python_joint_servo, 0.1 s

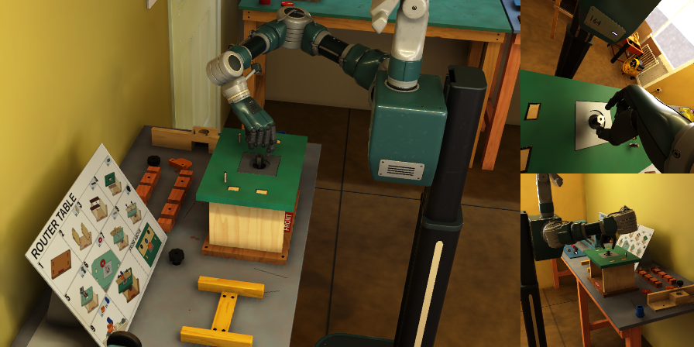R joints 101 33 -96 103 137 -82 -83, 384 1 242, -2 1 -100, -86 51 2, 23, tips 15 21 125, 16 75 125, 7 43 68, -10 42 58, -22 40 53. Torso joints 687. Base. Camera 170 1534 1172, 11 -83 -55, -99 -16 3
arm.servo_j([1.770, 0.574, -1.678, 1.798, 2.391, -1.430, -1.450])
arm.gripper.move(0.023)
arm.move_thumb(0.015, 0.021, 0.125)
arm.move_index(0.016, 0.075, 0.125)
arm.move_middle(0.007, 0.043, 0.068)
arm.move_ring(-0.010, 0.042, 0.058)
arm.move_little(-0.022, 0.040, 0.053)
torso.move(0.687)
base.move(0.000, 0.000, 0.000)

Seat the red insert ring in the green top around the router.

arm.servo_j([1.774, 0.572, -1.676, 1.794, 2.398, -1.437, -1.449])
arm.gripper.move(0.046)
arm.move_thumb(0.015, 0.004, 0.125)
arm.move_index(0.015, 0.093, 0.125)
arm.move_middle(0.007, 0.043, 0.074)
arm.move_ring(-0.010, 0.038, 0.062)
arm.move_little(-0.021, 0.040, 0.058)
